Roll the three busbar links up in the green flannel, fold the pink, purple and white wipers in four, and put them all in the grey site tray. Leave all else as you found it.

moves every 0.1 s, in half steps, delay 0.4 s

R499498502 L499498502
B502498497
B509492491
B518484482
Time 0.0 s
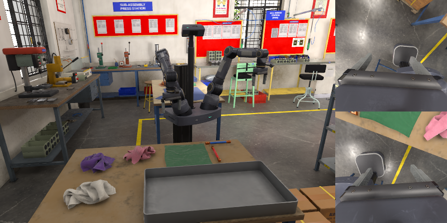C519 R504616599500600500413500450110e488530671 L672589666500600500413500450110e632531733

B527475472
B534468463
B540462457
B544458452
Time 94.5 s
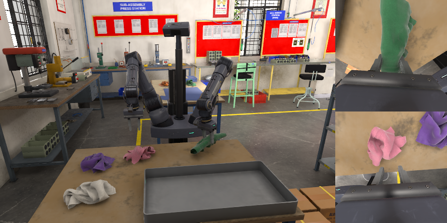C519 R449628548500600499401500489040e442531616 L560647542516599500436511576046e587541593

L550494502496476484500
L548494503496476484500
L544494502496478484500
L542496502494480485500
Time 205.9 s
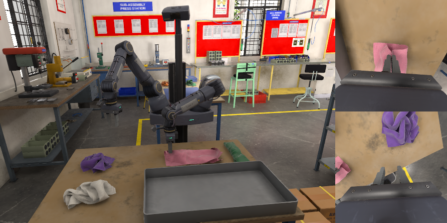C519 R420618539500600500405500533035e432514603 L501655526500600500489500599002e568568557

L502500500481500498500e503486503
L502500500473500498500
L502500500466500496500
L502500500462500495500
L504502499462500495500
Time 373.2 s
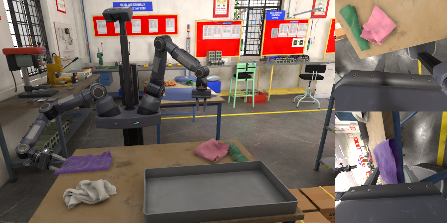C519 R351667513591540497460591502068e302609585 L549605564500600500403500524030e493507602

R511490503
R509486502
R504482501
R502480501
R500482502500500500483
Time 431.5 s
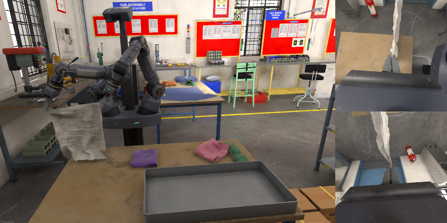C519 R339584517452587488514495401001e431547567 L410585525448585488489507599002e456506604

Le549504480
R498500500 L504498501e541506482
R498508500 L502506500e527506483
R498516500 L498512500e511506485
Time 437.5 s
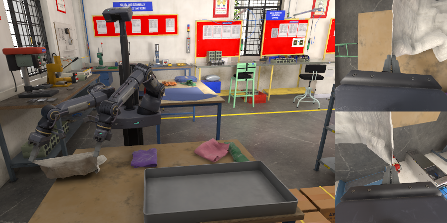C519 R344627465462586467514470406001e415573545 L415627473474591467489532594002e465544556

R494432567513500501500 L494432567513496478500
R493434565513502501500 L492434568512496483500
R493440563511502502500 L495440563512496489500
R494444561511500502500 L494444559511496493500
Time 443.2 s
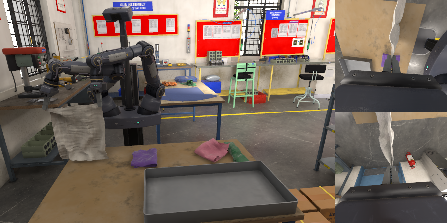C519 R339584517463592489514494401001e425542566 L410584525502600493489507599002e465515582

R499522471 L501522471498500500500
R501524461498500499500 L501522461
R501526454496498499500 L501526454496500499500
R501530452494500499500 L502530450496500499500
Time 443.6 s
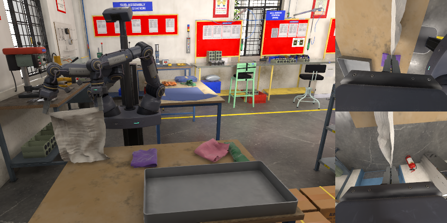C519 R339589515467594490514494401001e424542564 L411589523504600493489507599002e464516581

R500534451494500499500e490530474 L501536452494500499500
R500538451492500500500 L500540451494500499500
R500540451492500500500 L502540450492500500500
R503538452492500500500 L505540452492500500500
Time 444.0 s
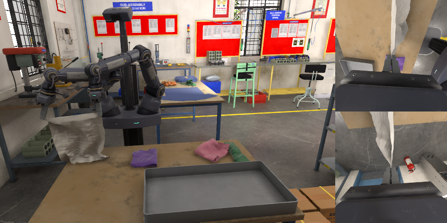C519 R339594506467594488514493401001e422545560 L411594515505600491489509599002e462521576

R503540452492500500500 L505540452492500500500
R503538452492500500500 L505538452491500498500
R505538452492500500500 L505538452491500498500
R505536452492500500500 L505538453492500500500
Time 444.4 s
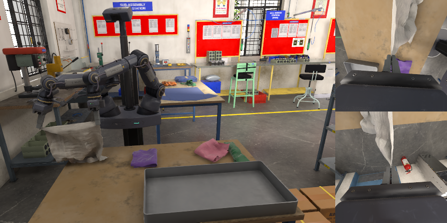C519 R339603496468593484514487402001e419550555 L411603504505599487489513598002e459527570

R505532460492500500500 L505534460492500500500
R503526468494500499500 L505526470
R504516483 L502514481496500499500
R501504494498500499500
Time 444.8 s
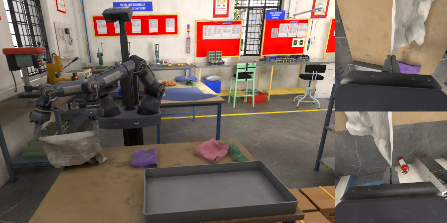C519 R339611485468592479514482402001e417556551 L411611493506598482489519598002e456534565

hold
hold
hold
hold
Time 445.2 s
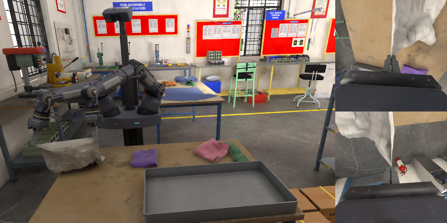C519 R340616479468592476514479403001e415559549 L412616488506598479489522597002e454539562

hold
hold
hold
R502506493498500500500 L504508493498500500500
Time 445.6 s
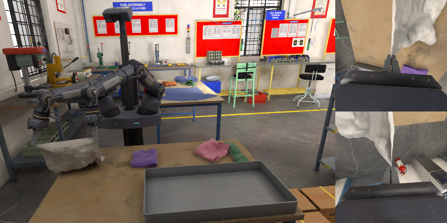C519 R340616479469592475514479403001e415559548 L412616487506597478489522597002e454539562

R504516483496500501500 L504518483496500499500
R507530468494500499500 L507530468494500499500
R506538457489500498500 L506538457489500498500
R505542453489500498500 L509542453489500498500
R506540455489500498500 L506540455489502498500
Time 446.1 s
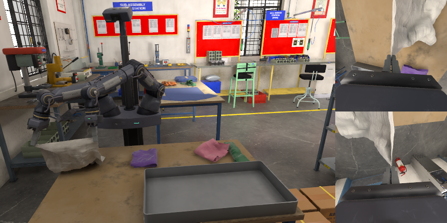C519 R340616479469592475514478403001e414560548 L412616487506597478489523597002e454540561

R507536461490500500500 L507534459489502498500
R506530466488500501500 L506532466487500499500
R507528469489500498500 L509528469487500499500
R507526469489500498500 L507528469490500500500
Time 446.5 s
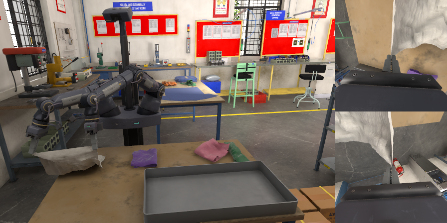C519 R341623472469591471513474404001e412565546 L413623480507596473489527596002e451547558

R507526471489500498500 L507526471490500500500
R506528474489500498500e492528492 L506526474489500498500
R506526474487500499500e494530493 L506526476487500499500
R506526476487500499500 L506528476487500499500
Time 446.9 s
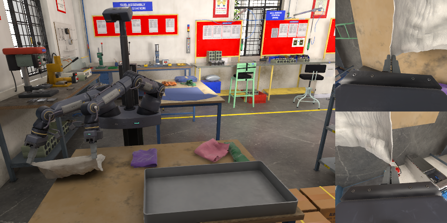C519 R342632462470588464513466407001e410570543 L414631470508594465490535593002e449555555

R507524480489500498500 L507524480489500498500
R504518485492500500500 L506520484491500498500
hold
R502502500
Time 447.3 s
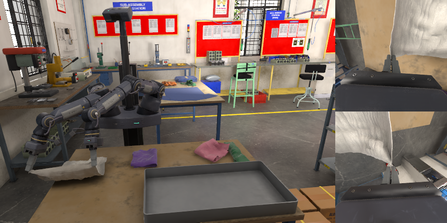C519 R343638456470586458513460409001e409575542 L415637464508591459490542590002e448561553

R502496501498500500500 L503498503498500500500
hold
hold
R501498504
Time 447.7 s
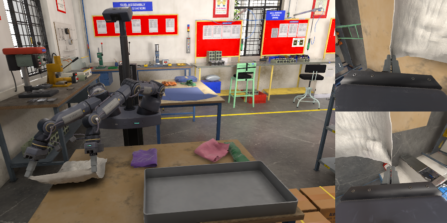C519 R344642452471583453513455412001e408578541 L416642461509588454491547588002e447564553

hold
hold
L503496503
hold
hold
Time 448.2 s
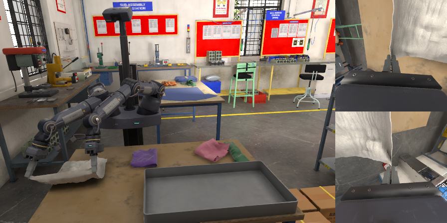C519 R344642452471583453513454412001e409578542 L416642461509588453490547588002e447564553

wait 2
Le516512490
Le523516486
Le527520485
Le525522486
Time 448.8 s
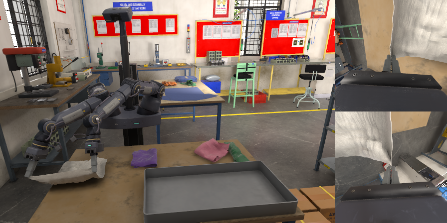C519 R344642453471583453513454412001e409578542 L416642461509588454490547588002e447564553

Le521522487
Le520522489
Le517520492
R500494508 L500494510
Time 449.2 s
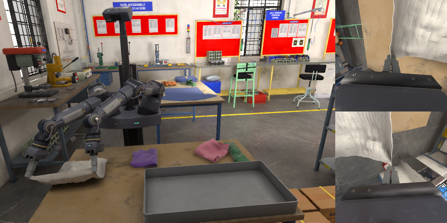C519 R344642453471583453513454412001e409578542 L416642461509588454490547588002e451565551

R500490518 L500490518499500502500
R501486531500498498500 L501486529499502502500
R503484536 L501486537499502504500
R500486543500498498500 L498486544497502505500
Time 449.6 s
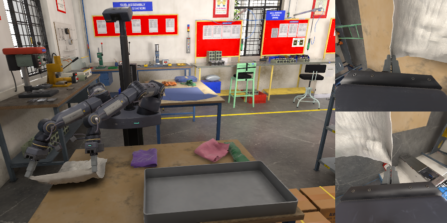C519 R344642453471583453513454412001e409578542 L416642461509588454490547588002e456569549

R499490546499500496500 L499488546497504505500e532462507
R497494548 L497494548497504505500e529466507
R498500550500498498500 L497500548498504507500
R499504556499498496500e515486511 L496504552498504507500
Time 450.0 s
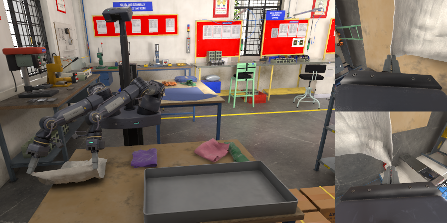C519 R344640457472583452513454412001e411574543 L416640464507588453490548587002e460562550

R496508561499498496500e513484511 L497508556498504507500
R494508561499498496500e509480510 L496510561498504509500
R494512561499498496500e506482509 L494512561496504509500
R495518565499498496500e508490506 L495516563496506507500e520482507
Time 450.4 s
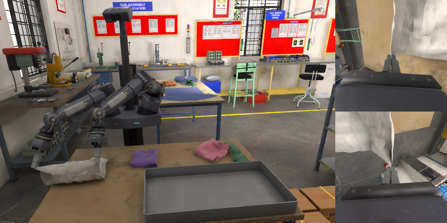C519 R344639467474583452513453413001e415568546 L415639475502587451491549587002e466553552

R494524569497498497500e507496504 L496522567496506507500e525494502
R495532571497498497500e504504501 L496530569496506509500e522502499
R494536569499498496500e501514498 L494536567496506509500e510502500
R494540567499498496500e503522495 L493538565496506509500
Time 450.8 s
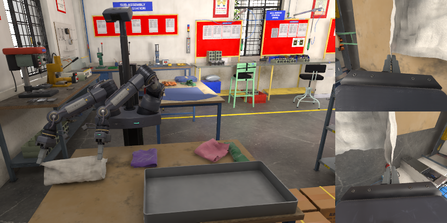C519 R342641479477584450513452413001e417564549 L414641486496586449490550586002e469546555

R493538565499498496500e498526492 L494538561498504509500
R496534559499498496500e498526492 L499534554498504507500
R497534554499498496500e498528492 L500534549497504505500
R497532548e496530493 L499530546497504505500
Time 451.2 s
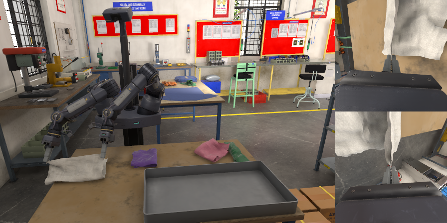C519 R341647493480584449513451414001e419564549 L413647500489584447491552585002e473545555

R498528544500500498500e494526493 L498526542497502505500
R498526544500500498500e499526494 L497524540497502505500
R498524542500498498500e499530494 L499524537
R499522537 L500520533499502502500
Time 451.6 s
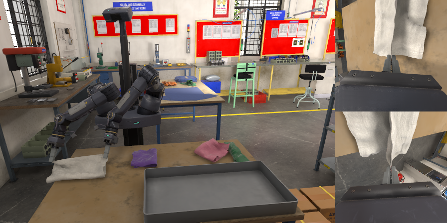C519 R340655505483584448513450415001e419570548 L412654511483582446491554584002e474548554

R500514527 L500514525
R499506515 L501506514
hold
hold
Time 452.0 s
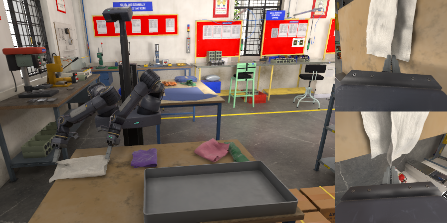C519 R340661514484584448513449415001e418575547 L412660519479581445491554583002e475553551

hold
hold
R500492508 L501494504
R499486515 L500488508
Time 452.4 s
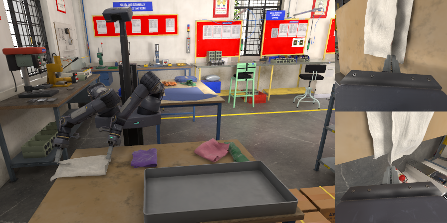C519 R340663517485584448513449415001e418578546 L412662522478581445491555583002e475555550

R499482521 L497486515
R498486525 L497488515
R498498525 L497498515
R497510523 L499506515
R499518521 L499512513
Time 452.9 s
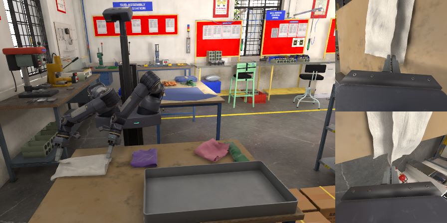C519 R340662519485584448513449415001e418577546 L412661523478581445491555583002e475555551

R500516516 L500512508
R500510510 L501508506
R501504504
L500500502
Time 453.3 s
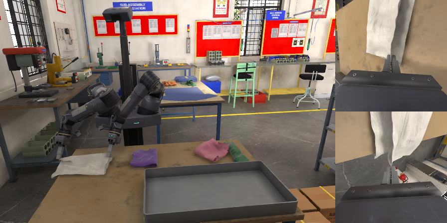C519 R339662523485584448513449415001e418577546 L411661526478581445491555583002e475554551

hold
hold
hold
R500498502500500500510 L500498502500500500510
